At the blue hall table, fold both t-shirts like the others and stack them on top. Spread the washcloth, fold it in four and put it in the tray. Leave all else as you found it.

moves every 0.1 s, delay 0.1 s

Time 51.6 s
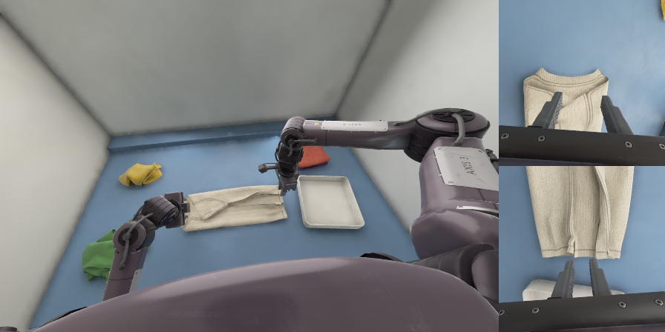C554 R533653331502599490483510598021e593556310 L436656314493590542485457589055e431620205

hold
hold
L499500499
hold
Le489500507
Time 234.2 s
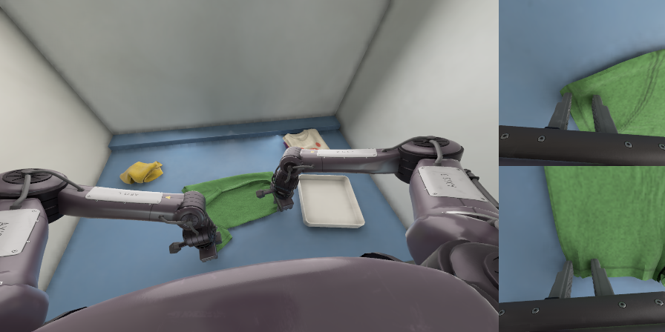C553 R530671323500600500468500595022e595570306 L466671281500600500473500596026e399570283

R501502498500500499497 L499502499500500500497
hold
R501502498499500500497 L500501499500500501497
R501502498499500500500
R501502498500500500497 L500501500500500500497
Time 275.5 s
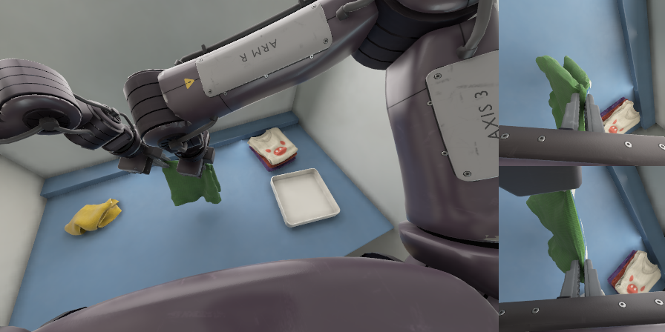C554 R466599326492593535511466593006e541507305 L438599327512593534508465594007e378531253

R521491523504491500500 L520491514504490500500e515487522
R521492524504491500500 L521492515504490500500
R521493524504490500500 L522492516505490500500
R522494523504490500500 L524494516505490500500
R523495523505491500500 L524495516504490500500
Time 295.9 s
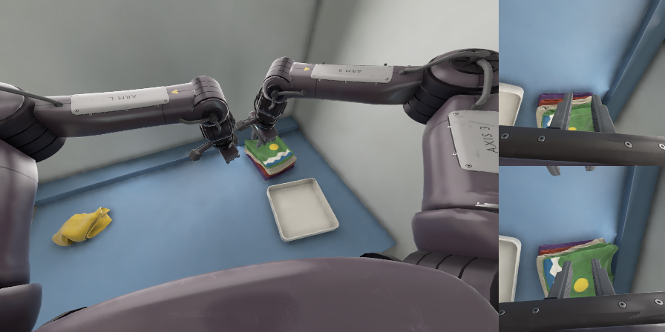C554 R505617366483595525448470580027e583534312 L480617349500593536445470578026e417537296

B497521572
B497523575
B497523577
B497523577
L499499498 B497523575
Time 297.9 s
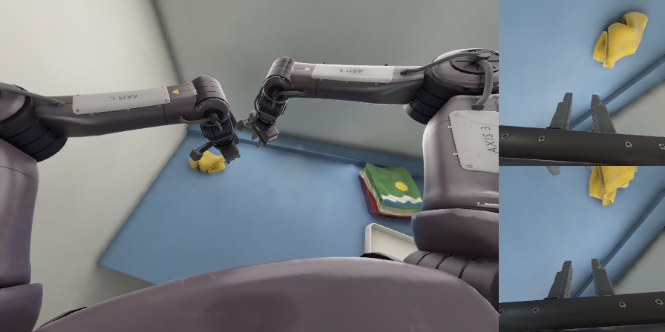C554 R506617366483595525448470580027e581534314 L480617349500593536445470578026e415537294

hold
R491508503499505502517 L488506509499505501518
R481517507498511503500 L475513518497511502500
R476522509498512503500 L469516522496513503500
R476521510498512504500 L469515522496513503500
R478520509498512504500 L471514521497513502500
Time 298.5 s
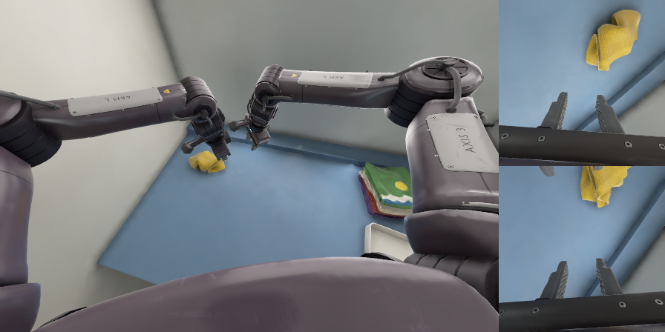C554 R499624369483595525459470586044e574538317 L472622356501595532457472586044e412539293

R479519508498513504500 L472514520497513502500
R478519508498513504500 L471514520497513503500
R478520509498512504500 L471514521497513503500
R479520509498512504500 L471514521497512503500
R479520509498512504500 L472515521497512503500
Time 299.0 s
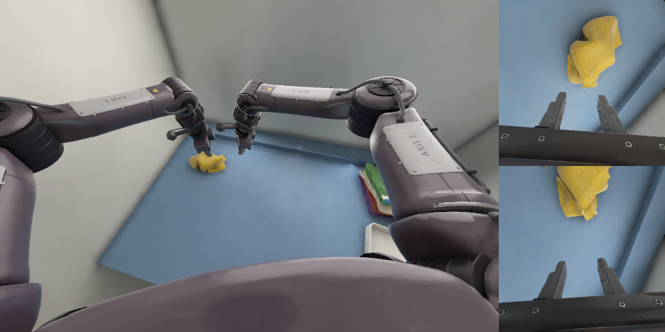C554 R487635375482595524483473595044e560548320 L456630368504597524481477595044e411542293

R479519509498512504500 L472515521496513503500
R479519509498513504500 L472514521496513503500
R479519508498512504500 L472514520497512503500
R481518507499511503500 L474513518498511503500e544521512
R488511504500507502500 L484506511499508502500e535515508
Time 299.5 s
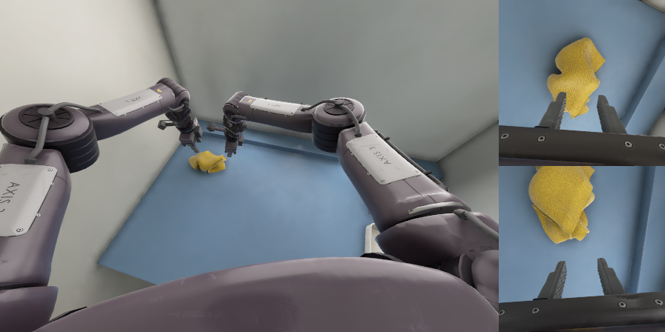C554 R475647380481595524508477597044e544558318 L440639380504599516505484599044e424548298

R497503500500503501500 L496499504
L500497498
hold
hold
hold
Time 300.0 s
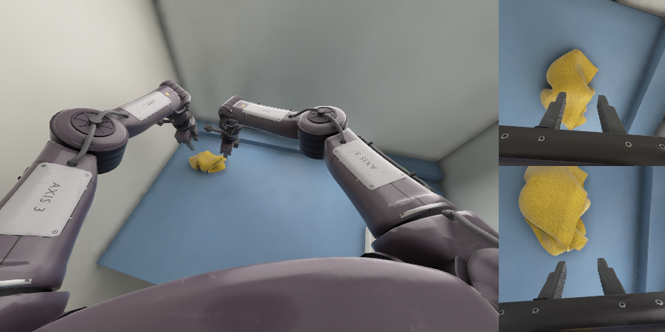C554 R472650382481595525515478596044e539560317 L435641384503599515512485598044e431551300

L500500495
L500500494
R502499498 L500499494
hold
hold
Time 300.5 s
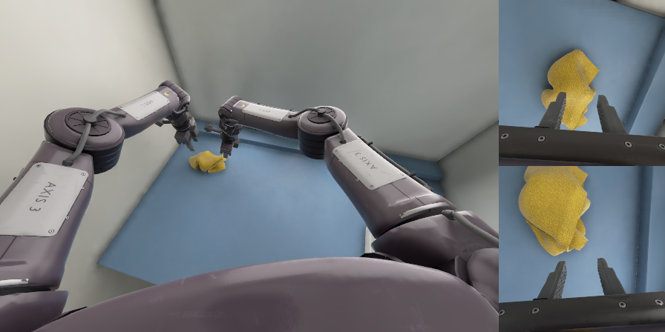C554 R472650382481595525515478596044e539560317 L435641383503599515512485598044e430550299

hold
B502503495
B508510481
B515518466
B518522459
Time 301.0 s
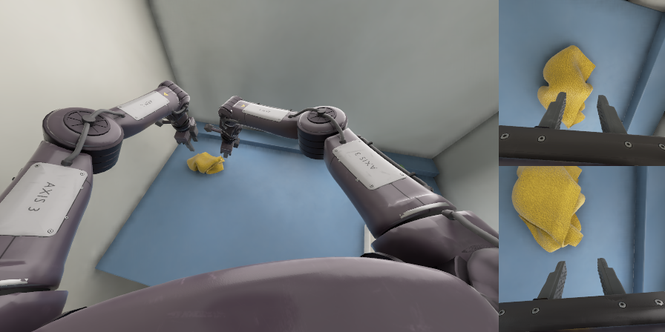C553 R472649383481595525515478596044e538561318 L435641384503599515512485598044e429551299

B515519465
B508511482
hold
hold
hold
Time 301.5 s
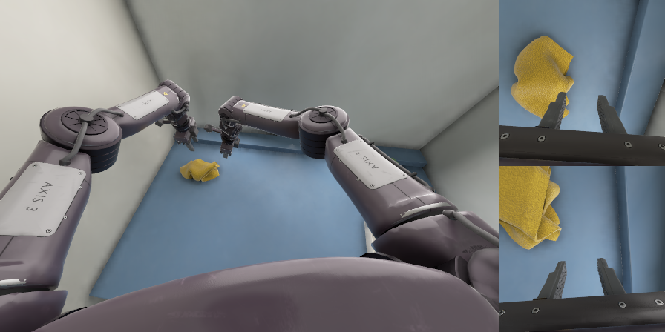C554 R473650381481595525515478596044e540560316 L436641383503599514512485598044e431550298

L501501496
hold
hold
hold
hold
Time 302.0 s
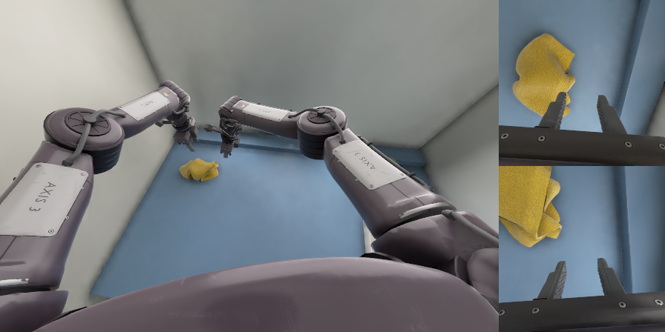C554 R472650382481595524515478596044e539560316 L435642383503599514512485598044e430551299

hold
L497503494500506503496
L492508492500511506500
L490510491500513507500
L490509492500513507500e503509500
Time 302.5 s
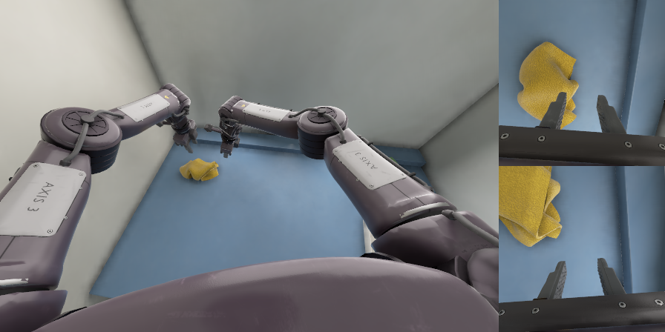C554 R472650382481595525515478596044e539560317 L433644382499599514523486596040e429550299

L490509491500513508496e503512501
L490510491500513508500e501510500
L490510491499513507500e502509499
L490509492499513507500e501510499
L490509492500513507500e497509498
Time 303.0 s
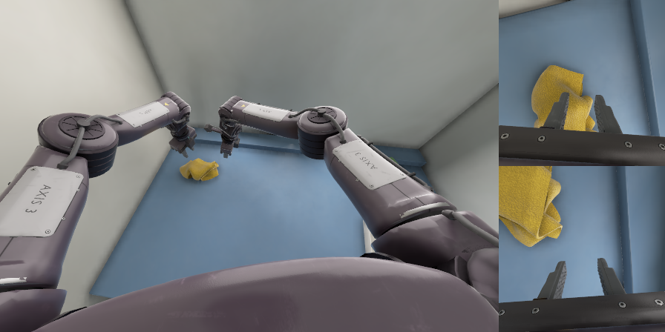C554 R472650382481595525515478596044e539560317 L427649379489598515548492587036e427552298

L491509492500512507500e499508500
L494504494500508504500e501507501
hold
hold
L501499498
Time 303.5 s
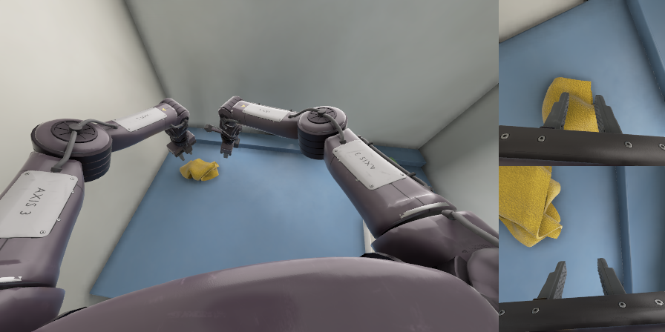C554 R472650382481595525515478596044e539560317 L424653377484597516561497579036e423554297

hold
hold
L501498498
L501498499
L501498499
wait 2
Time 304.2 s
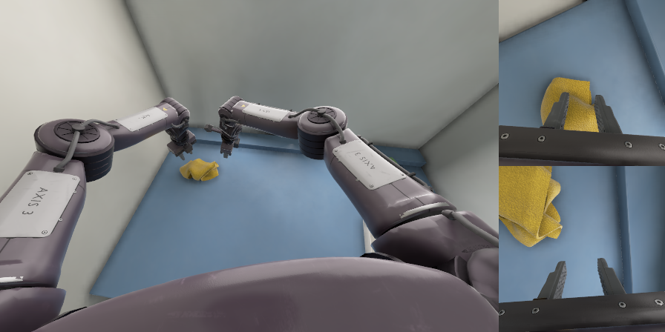C554 R472650382481595525515478596044e539560317 L424653378484597516561496579036e424555297

hold
Le506507502
Le504515500
Le504517500
L500500496e505516500
Le505515499
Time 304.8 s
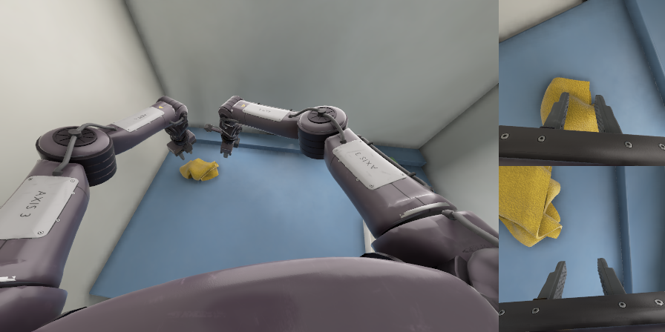C554 R472650382481595525515478596044e539560317 L424652378484597516561496579036e423558297

Le506514500
L501499497500500501500e507513499
Le507514499
hold
Le505510499
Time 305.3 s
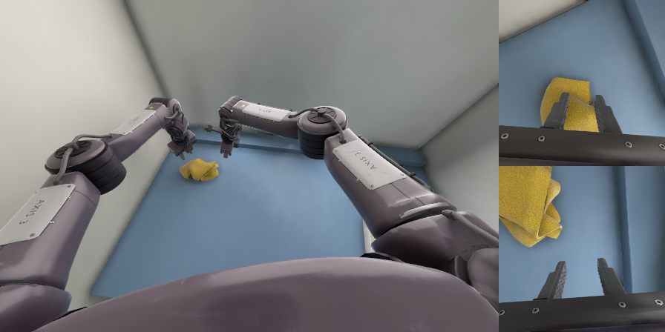C554 R472650382481595525515478596044e539560317 L424653378484597516561497579036e423565296

Le504513498
Le505514498
Le504511498
Le504510498
Le504511497
